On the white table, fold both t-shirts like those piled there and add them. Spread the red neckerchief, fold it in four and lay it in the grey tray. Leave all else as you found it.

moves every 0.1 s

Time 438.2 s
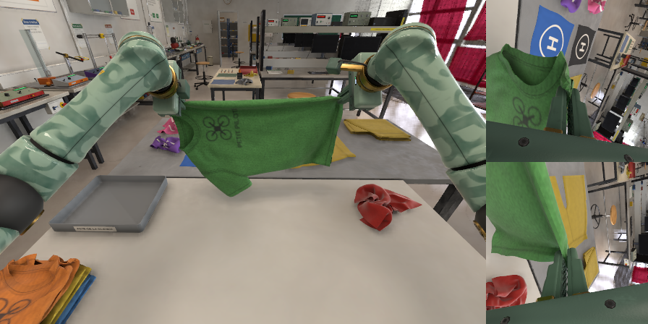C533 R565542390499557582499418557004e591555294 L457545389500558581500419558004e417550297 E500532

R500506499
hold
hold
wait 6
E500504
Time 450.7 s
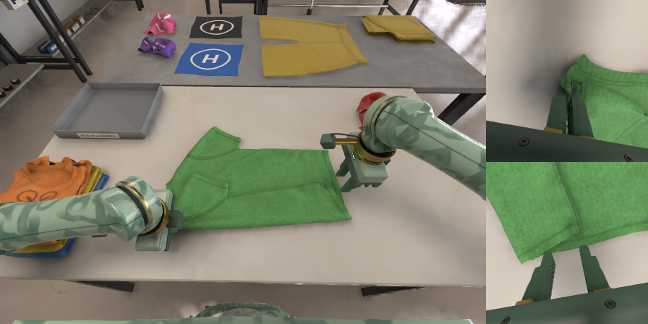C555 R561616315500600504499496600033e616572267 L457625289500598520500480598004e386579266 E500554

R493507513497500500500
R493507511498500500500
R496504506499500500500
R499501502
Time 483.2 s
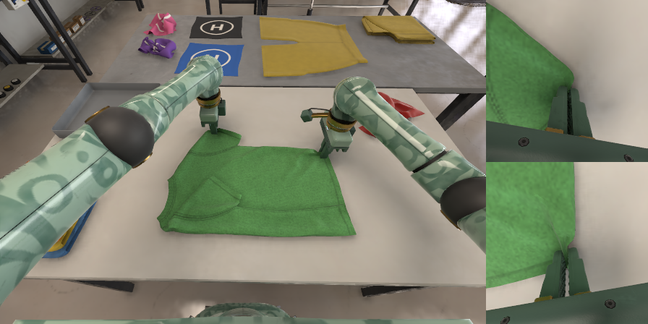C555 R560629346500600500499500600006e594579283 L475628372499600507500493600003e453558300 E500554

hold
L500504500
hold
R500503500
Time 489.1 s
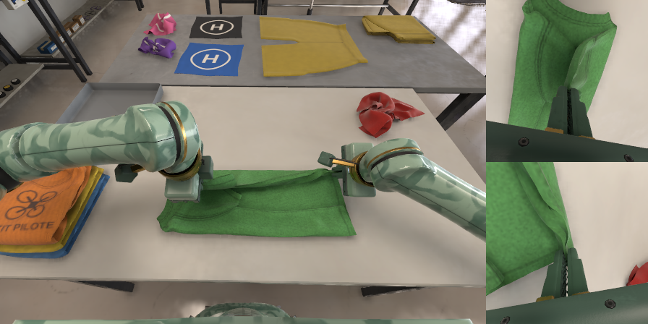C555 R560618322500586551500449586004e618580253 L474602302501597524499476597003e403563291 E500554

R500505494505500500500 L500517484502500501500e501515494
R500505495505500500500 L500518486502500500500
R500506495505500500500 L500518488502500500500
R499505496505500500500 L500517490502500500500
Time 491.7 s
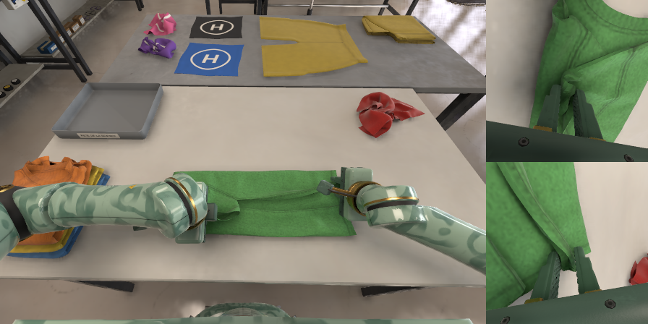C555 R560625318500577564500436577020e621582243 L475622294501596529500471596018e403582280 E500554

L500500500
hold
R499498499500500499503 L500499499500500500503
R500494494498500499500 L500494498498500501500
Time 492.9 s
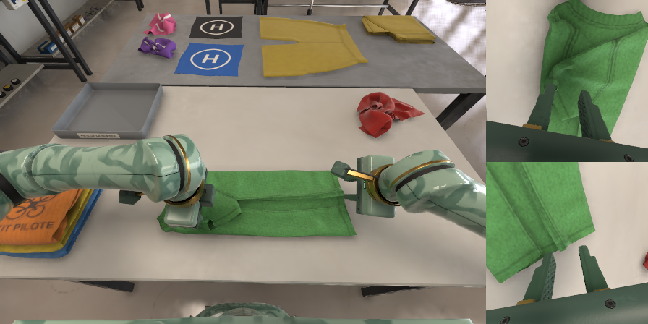C555 R562611308501590543511457590031e623576249 L475608294500599516510485598031e404569289 E500554

R503484491489507503500 L503483508495508501500e503489507
R503485493490507503500 L503484510496507501500e504491506
R503486494491507503503 L503486511496507501503
R503487496491506503500 L503487511496507501500
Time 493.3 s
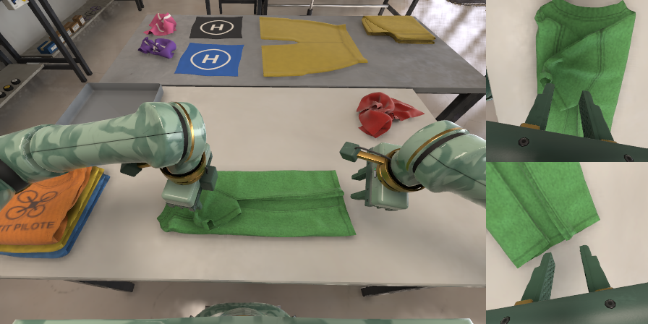C555 R563606305501595530521470593034e624571254 L476602298500600509521491597034e405565292 E500554

R502489497492505502500 L503489510497506501500
R501493498495503501500 L502493507
hold
hold
hold
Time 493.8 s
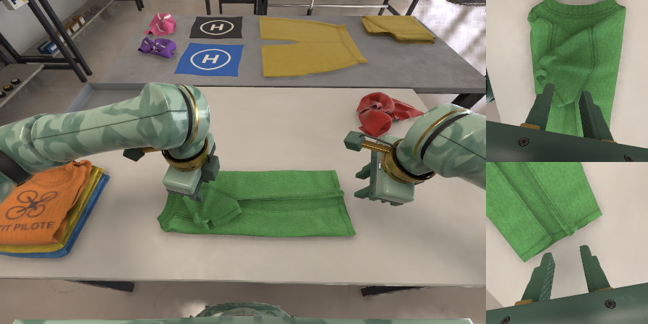C555 R564603304500597524525476594034e624568257 L477600301499600507525493597034e407562293 E500554

B500497500
B500488500
B500475500
B500463499
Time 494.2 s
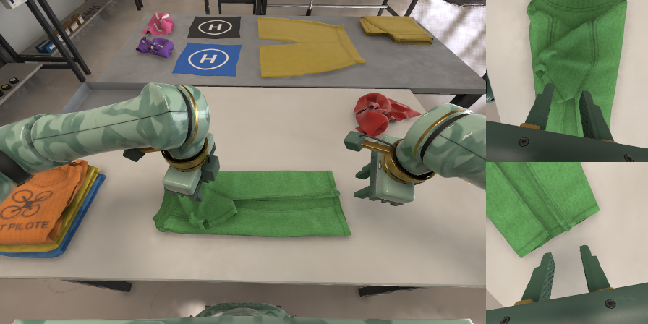C555 R564603304501597524525476594034e627568257 L477600301500600507525493597034e410562293 E500554

B500456499
B500453500
B501454500
B501459500
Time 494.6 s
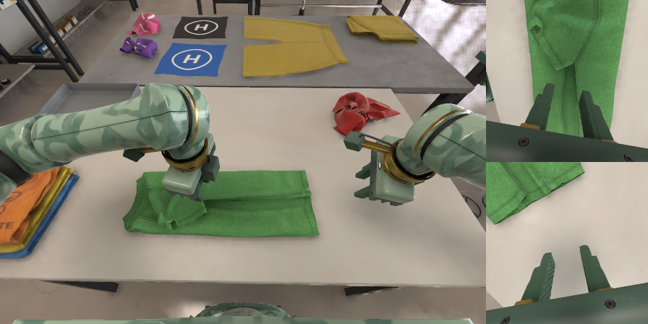C555 R564603305500597524525476594034e624568257 L477600301499600507525493597034e407562293 E500554

B500469500
B500482500
L497499499
hold
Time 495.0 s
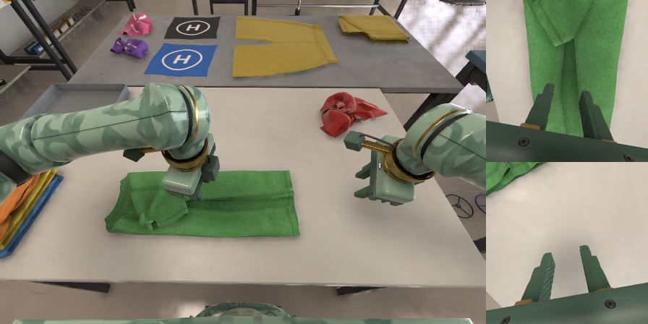C555 R563603305500597524525476594034e624568257 L476600301499600507525493597034e406562293 E500554

hold
hold
R499500497499504501500 L504499503500504500500
R497500495497508501500 L506500506499508500500
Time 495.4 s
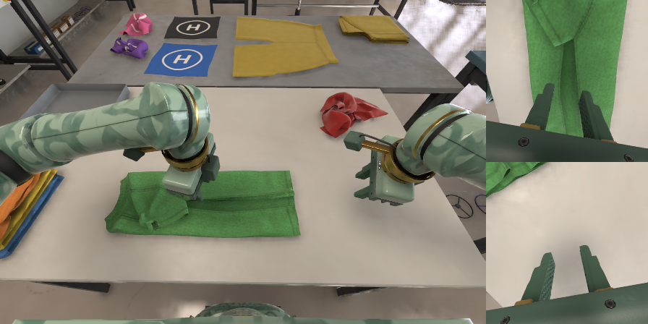C555 R563603304500597524527477593034e624568257 L477600301499600507527493596034e407562294 E500554

R496501495497510501500 L508500508499510500500
R496502494496510501503 L510500508499511500503
R495502493496511502500 L511500509499511500500
R494501493496511502500 L512500509499512501500
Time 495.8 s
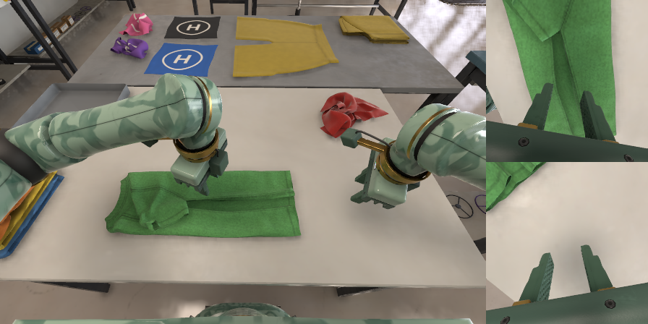C555 R562604302502598519542482589037e623567260 L481600305500600505541495591037e411564295 E500554

R493502493496512502500 L513500510499513501500
R492503493496513502500 L514500510499513500500
R491503492495513502500 L515501510499513500500e517510501
R491503493495513502500 L516501510500514500500e519509501
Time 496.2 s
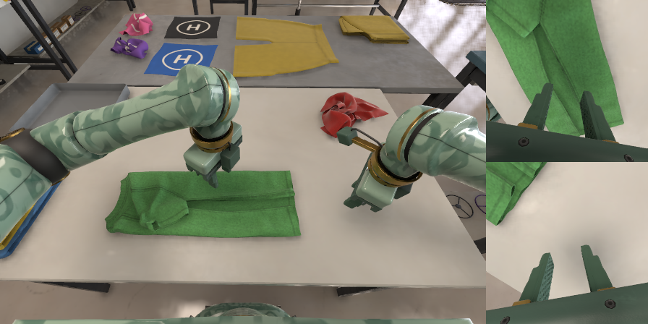C555 R559605299502599512558489581037e622566263 L487601309500600503558497582037e418566296 E500554

R490503493495513502500 L517502509499514500500e518504503
R489504492495514502503 L518501509499514500503e517499505
R488504493495514502500 L519501509499515500500e519500504
R488504493495514502500 L519501509499515500500
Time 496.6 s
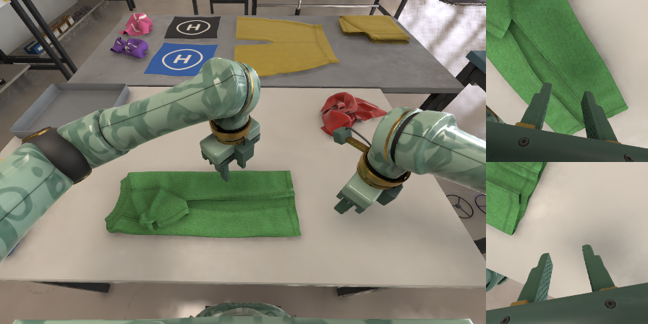C555 R555607296502600506571495570040e619566267 L493601313500600502572499570040e427566298 E500554

R487504494496515502500 L520502508499515500500e521501502
R486505494497515502500 L521502507499515500500e521498502
R486505495499515501500 L522503507500514500500e522501501
R486505495500514500500 L522504506500514499500
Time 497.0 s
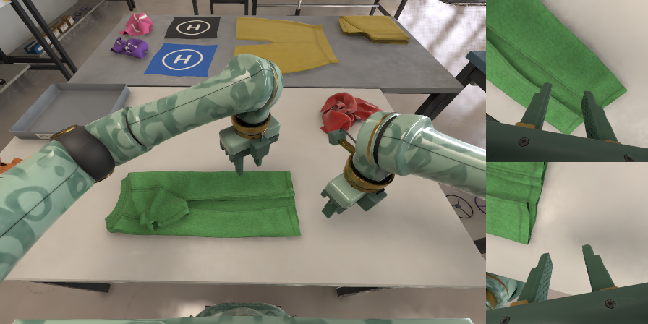C555 R549609294500600500585500553040e616567271 L502602316499600499585501552040e436567299 E500554

R485506495500514500500 L522507506500514499500
R484506496500514501500 L523509506501514500500
R484507496500514501500e488508507 L524511506501514500500
R484507495500514501500e487508507 L523512506501513499500
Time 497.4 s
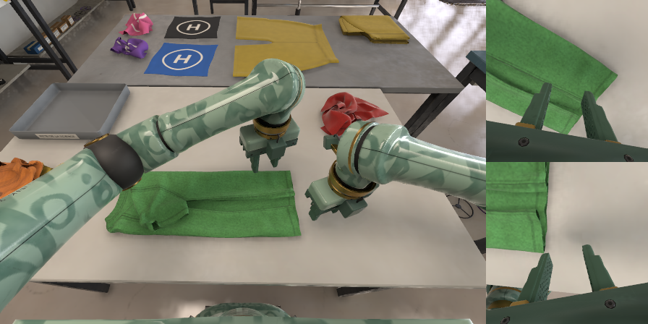C555 R543611292500600500594500534040e611569275 L512605319499600499594501533040e448570296 E500554

R484507495500513500500e487507508 L522513506501513499500e525508491
R484506496500512500500 L522514506501512500500e523502494
R484506496500512500500 L522514506501512500500e523500494
R485507496500511501500 L521513506501511499500e523502492
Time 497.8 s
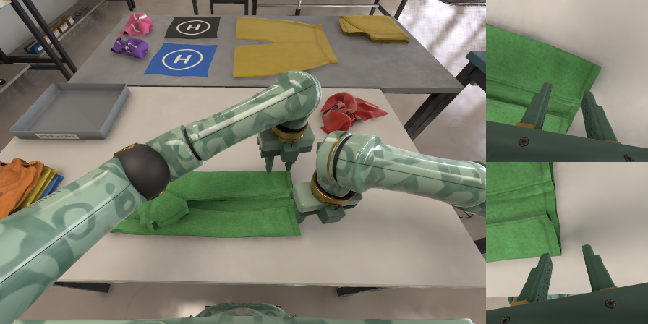C555 R535615290500600500599500513040e605572279 L522612322499600499599501513040e458572293 E500554

R486506496500510501500 L520512505501510499500
R487506496500510500500 L518512504501509499500
R492503497500506500500 L511507503
R497501499
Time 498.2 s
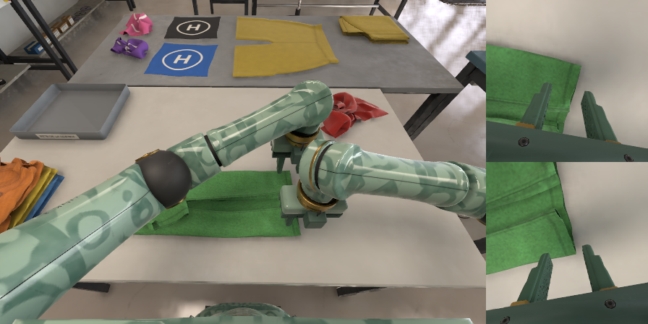C555 R530618289500600500600500501040e601574281 L529617324500600500600500501040e466572290 E500554

L500499500501500500500
hold
L500500500500500500500
R499503500 L500503501
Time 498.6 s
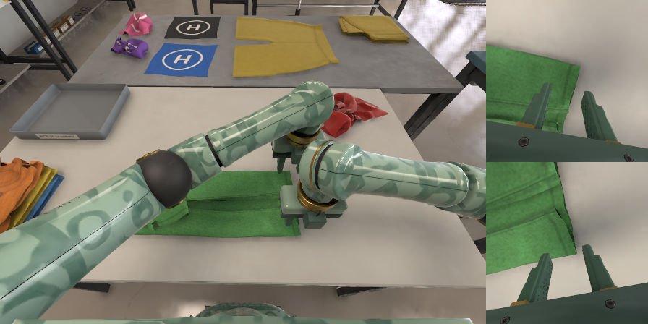C555 R530618289500600500600500501040e601574281 L529617325500600500600500501040e466572290 E500554

R498507500 L500507501
R498509500 L499510500
R499510500 L499511500
R499511500 L499511500
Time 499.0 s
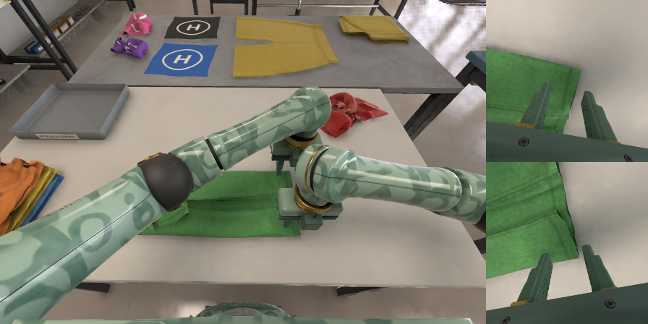C555 R530621289500600500600500501040e601576280 L529621325500600500600500501040e467573290 E500554

R498511500 L499511501
R498510500 L499511501
R498508500 L499509500
R499505500 L500505499500501499500
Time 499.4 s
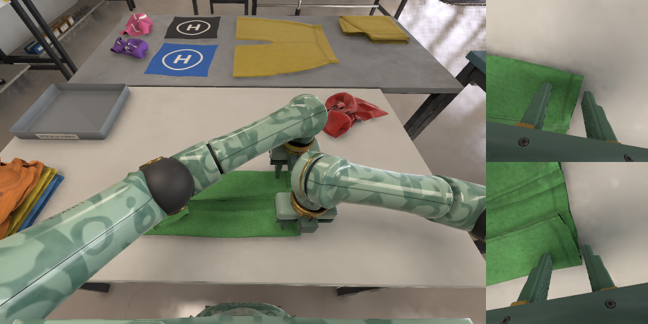C555 R529626289500600500600500501040e600579278 L529625325500600500600500501040e467574289 E500554

hold
L500499500500500500500
L500499500
hold
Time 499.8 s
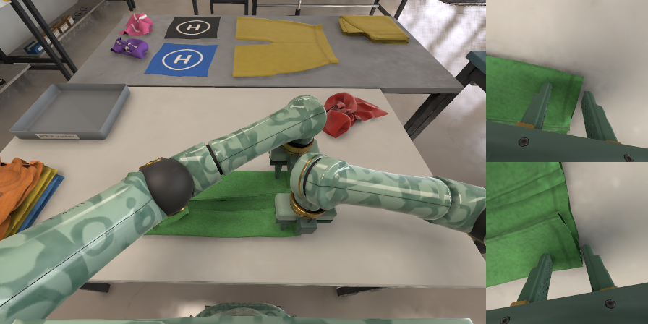C555 R529626289500600500600500501040e600580278 L529626325500600500600500500040e467575289 E500554

hold
R500501500 L500501499
R500502500 L500503499
R500503499 L500504500
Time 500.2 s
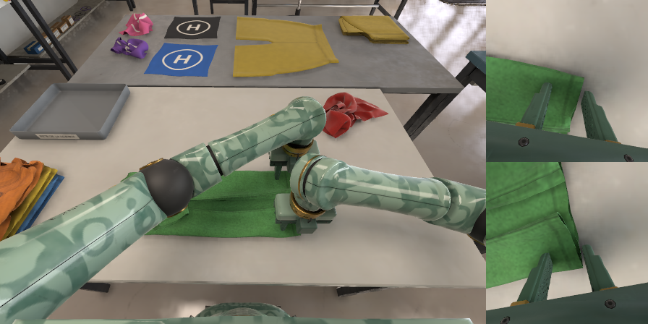C555 R529627290500600500600500501040e600580278 L529626325500600500600500500040e467575288 E500554

R500503499 L500503500
R500503499 L500503499
R500502500 L500503499
R500503500 L499503500
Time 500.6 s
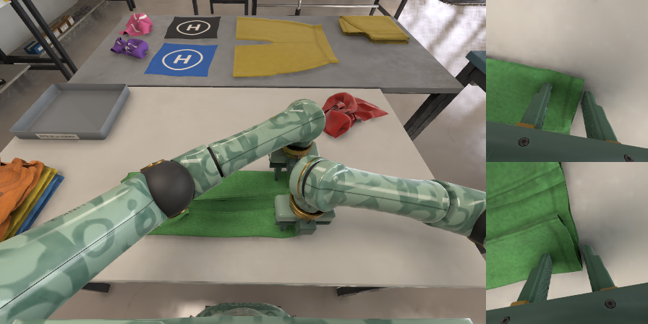C555 R529628289500600500600500501040e600581277 L529628325500600500600500500040e467575288 E500554

R500503500 L500503500
R500503500
R500503500
hold
L499503500
hold
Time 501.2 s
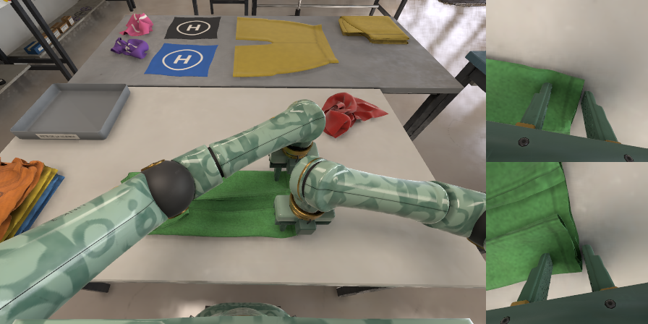C555 R529629290499600500600501501040e600581277 L529628326500600500600500500040e467575288 E500554

R500503499500500500495 L500503500500500499495
hold
hold
hold
L500502500
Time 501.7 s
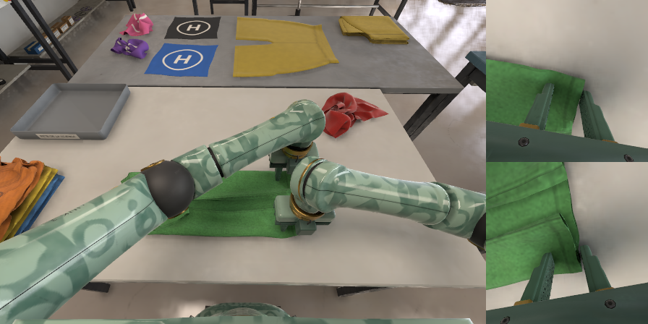C555 R529629290499600500600501501035e600581276 L529628326500600500600500500035e467575288 E500554

R501503500500500499497
R501502500500500499490
L500503500
R501503500500500499509
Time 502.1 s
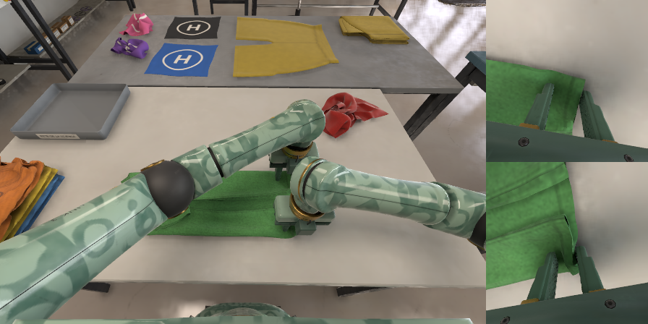C555 R529629290499600501600501501028e600581276 L529628326500600500600500500035e467575288 E500554

hold
hold
hold
hold
hold
L500502500
hold
L500503500
hold
hold
hold
hold
R501503500
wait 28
R501503500499500499494 L500503500499500500493
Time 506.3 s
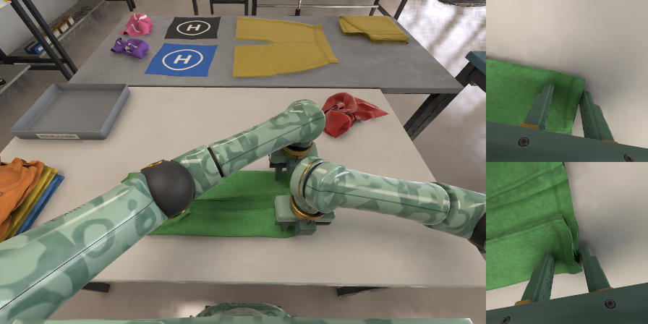C555 R529629290499600501600501501034e600581276 L529628326500600500600500500035e467575288 E500554

hold
hold
hold
R501503500500500499494 L500503500500500499494
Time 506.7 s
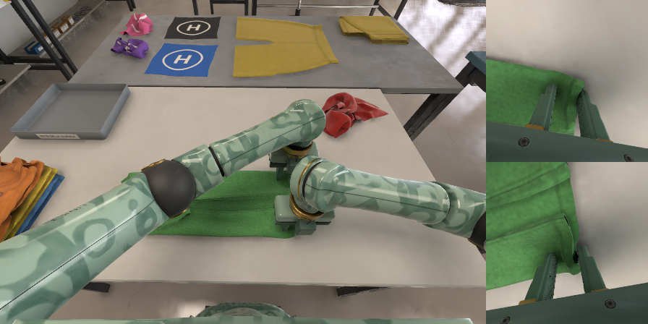C555 R529629290499600500600501501028e600581277 L529628326499600500600501500028e468575288 E500554

hold
R501503500500500499494 L500503499500500499494
hold
R502503500500500499494 L500503500500500500494
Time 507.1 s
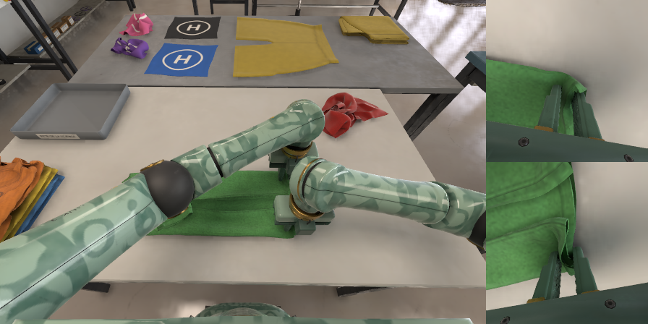C555 R529629290499600500600501501017e600581277 L529628326500600500600500500016e467575288 E500554

hold
R502504500500500499496 L501503500500500500497
R501503500
hold
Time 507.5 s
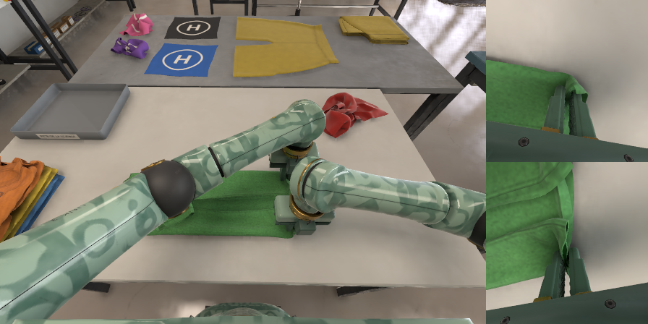C555 R529629290500600501600500501008e600581277 L529628326499600500600501500008e467575288 E500554

hold
hold
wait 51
R499496500 L498495500499499498500
R498489500499500499500 L496487499
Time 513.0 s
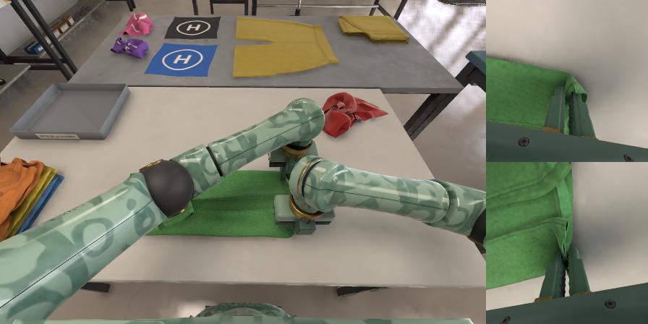C555 R529628290500600500600500501007e600581277 L529627325500600500600500500007e466575288 E500554

R495482500499500498500 L494482500500500498500
R494479499500500498500 L494479499500500498495
R493478499500500498500 L493478500500500498500
R492478499500500498500 L492477500500500498500
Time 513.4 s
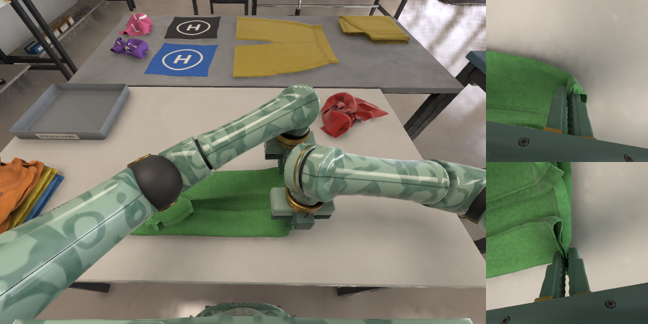C555 R526619289503600500600497501007e597574284 L526618325503600500600497500005e462575291 E500554

R491477500500500497500 L491477500499500498500
R490477500499500497500e485480520 L490477499499500497500
R489477500499500497500e483479519 L489477499499500497500
R487477499499500497500e481477519 L487478500500499497500
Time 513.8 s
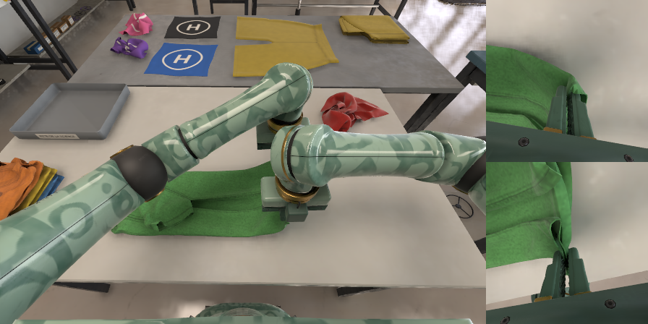C555 R522610289506600500600494501007e590565292 L522609325507600500600493501005e456573294 E500554

R486477499500500497500 L486477500500500497500
R485478499500500497500 L485478499500500497500
R485479500500500497500 L484478500499500497500
R484480500500500497500 L484480500499500497500
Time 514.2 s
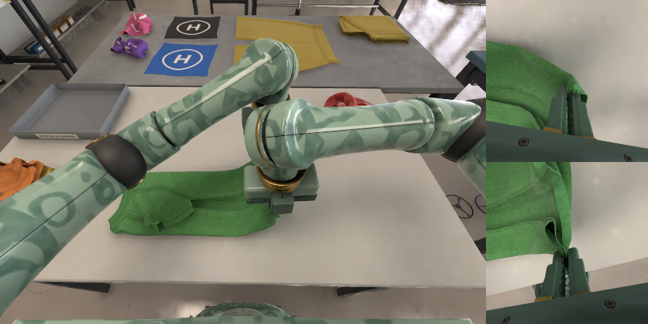C555 R516601289511599500599489501007e582554300 L516600325511599500599489501004e447569297 E500554

R483481499500500497500e477470512 L483481500500500497500
R483482499499500497500e477471510 L483482499500500497500
R483483499500500497500e478475507 L483483499
R483485499500500498500e479476505 L484485500499500498500
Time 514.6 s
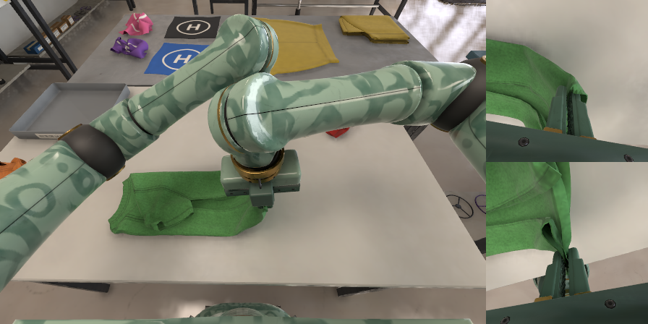C555 R508593289516599500599484501007e572542304 L508592325515599500599485501004e439566299 E500554

R484487499500500498500e479475503 L484487500500500497500
R486489500e483480502 L485489500
R491493500500500499500e489489501 L491492500500500499500
R497497499
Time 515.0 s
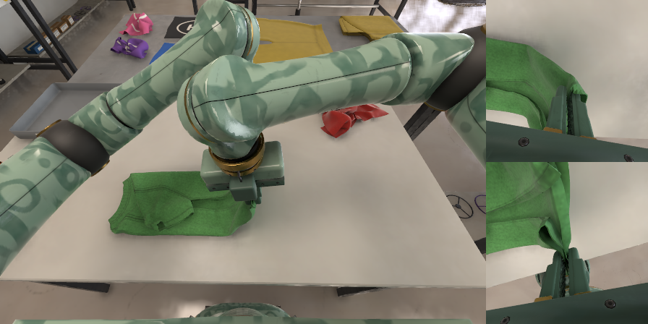C555 R504589289518598499598482501007e565534305 L503588325518598500598482501004e433564299 E500554

hold
hold
hold
B500501500
L500500499 B500507500
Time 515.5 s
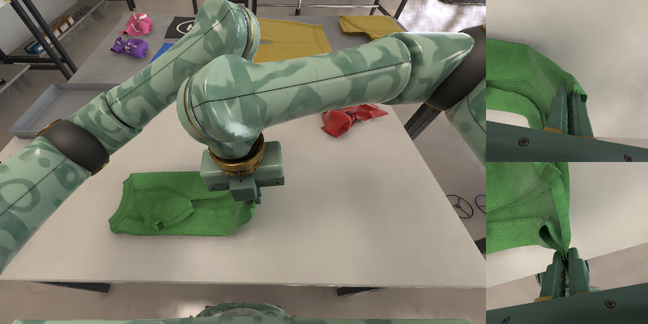C555 R503589289517598500598483501007e564534305 L503588325518598500598482501004e433564299 E500554

B500518500
B500531500
B500542500
B500549500
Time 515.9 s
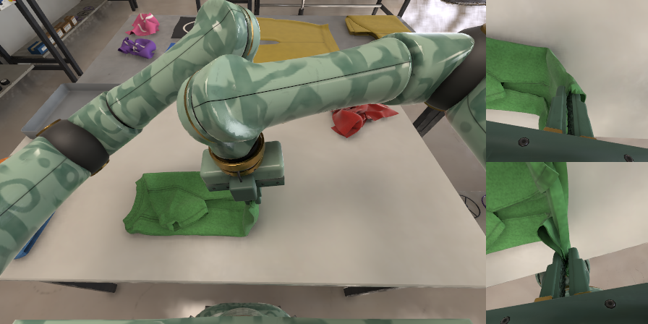C555 R503589289517598500598483501007e564534305 L503588325518598500598482501004e432564299 E500554

L500499499500500499500 B500554499
B500556499
B500555500
L500500500 B500550500
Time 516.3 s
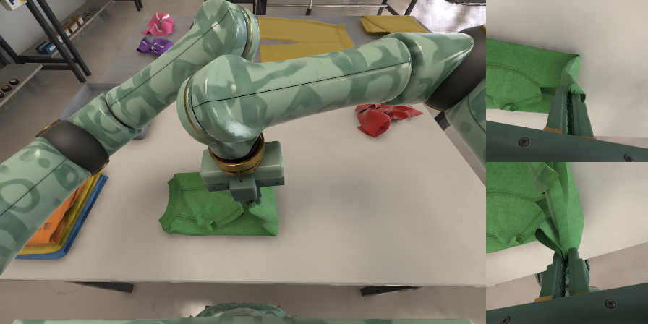C555 R504589289517598499598483501007e562534305 L503588325518598500598482501004e430564299 E500554

B499542500
B499532500
B500519500
hold
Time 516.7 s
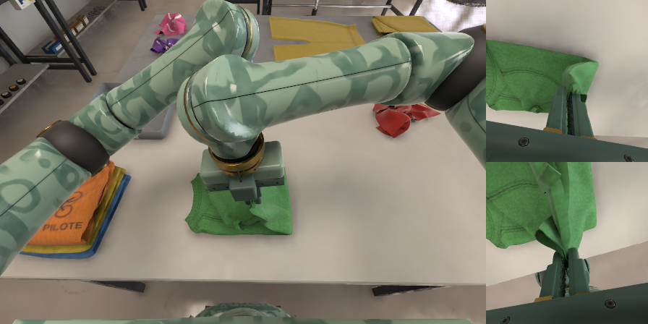C555 R504589289518598500598482501007e565534305 L503588325519598500598481501004e433564300 E500554

L502500500
hold
hold
hold
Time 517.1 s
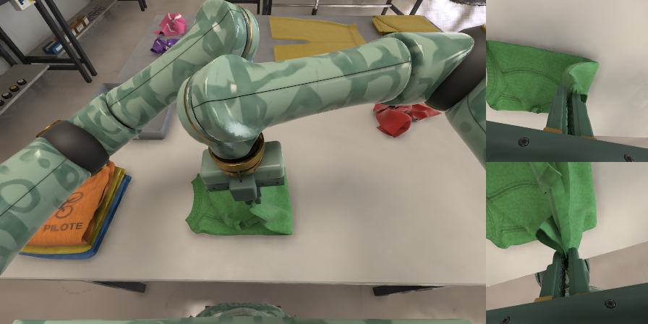C555 R504589289517598500598483501007e565534305 L503588325518598500598482501004e433564299 E500554

hold
hold
hold
hold
